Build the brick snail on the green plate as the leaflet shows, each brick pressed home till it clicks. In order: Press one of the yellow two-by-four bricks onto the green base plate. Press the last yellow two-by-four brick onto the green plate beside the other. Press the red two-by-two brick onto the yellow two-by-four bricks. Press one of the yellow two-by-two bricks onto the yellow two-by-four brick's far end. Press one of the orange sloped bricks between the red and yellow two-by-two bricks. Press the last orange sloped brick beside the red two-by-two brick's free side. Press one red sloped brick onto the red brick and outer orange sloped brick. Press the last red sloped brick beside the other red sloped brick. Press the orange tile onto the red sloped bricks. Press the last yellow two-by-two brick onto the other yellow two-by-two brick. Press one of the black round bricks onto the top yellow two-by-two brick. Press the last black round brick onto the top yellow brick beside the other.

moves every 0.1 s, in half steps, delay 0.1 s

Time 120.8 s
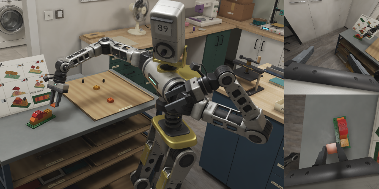C528 R392724617481593468415501552031e459656680 L530636490415552500508513599110e622664494

R406502467500506502500
R432510477500506502500
R461518487
R484514497
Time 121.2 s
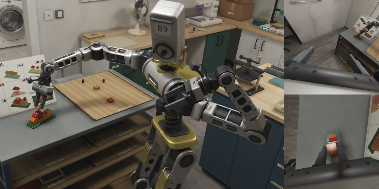C528 R375725610479593469417500556031e449658662 L530636489415552500508513599110e622664494

R496506502
hold
hold
hold
R502508502498500502500
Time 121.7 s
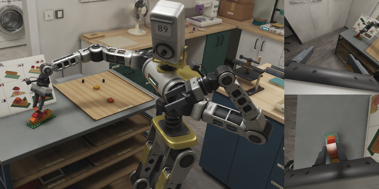C528 R374726610479593469417500556031e448660660 L530636490415552500508513599110e622664494

R502514502496500504500
R502518502496500502500
R500518502
hold
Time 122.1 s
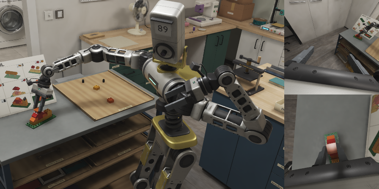C528 R374728611478592467417500556031e449661661 L530636490415552500508513599110e622664494

R500504498
hold
hold
hold
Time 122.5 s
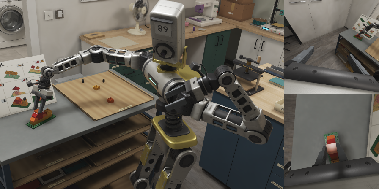C528 R374730610478592467417500556031e448662661 L530636490415552500508513599110e622664494

R500504500
R500508502
R502518502
R504528502
R506532504502500496500
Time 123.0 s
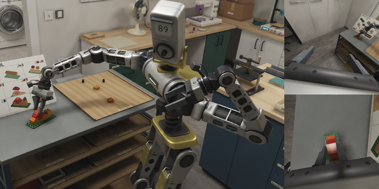C528 R374731610477591466417500556031e448662661 L530636490415552501508513599110e622664494

R506536504
R506538504
hold
hold
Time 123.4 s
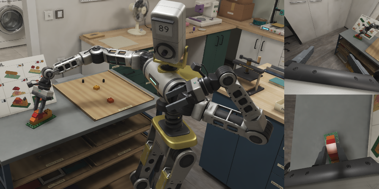C528 R374731610477591466417500556031e448663661 L531636490414552501508513599110e622664494

R508544505504500494500
R508548507
hold
R510550507
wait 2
